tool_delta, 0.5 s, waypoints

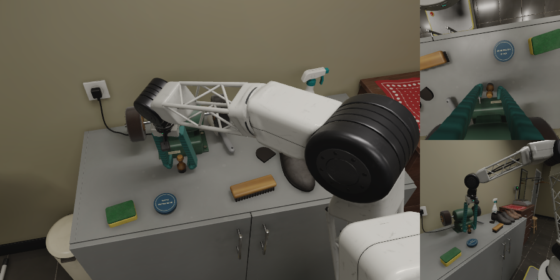R -148 915 791, 2 95 32, -100 0 7, 59. Camera 970, -3 71 70, 100 4 0

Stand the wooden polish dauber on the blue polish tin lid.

R500500519500500500469
